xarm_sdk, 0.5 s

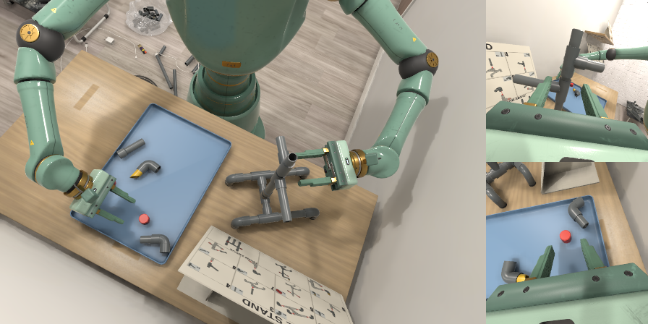R 621 -264 68, 25 66 -71, 94 -35 0, 50. L 544 167 259, 18 -98 1, -98 -18 1, 56. Base. Camera 802 -47 921, -37 11 -92, -3 99 12
right.set_servo_cartesian([621.0, -263.5, 67.8, 179.8, -44.9, 69.9])
right.set_gripper_position(388)
left.set_servo_cartesian([544.0, 166.8, 258.5, 44.4, -89.1, 55.8])
left.set_gripper_position(432)
base.move(0.0, 0.0, 0.0)

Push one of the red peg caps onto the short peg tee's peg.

right.set_servo_cartesian([625.1, -240.9, 40.5, 179.9, -44.8, 69.3])
left.set_servo_cartesian([551.9, 132.1, 261.4, 71.7, -89.4, 28.2])
left.set_gripper_position(401)
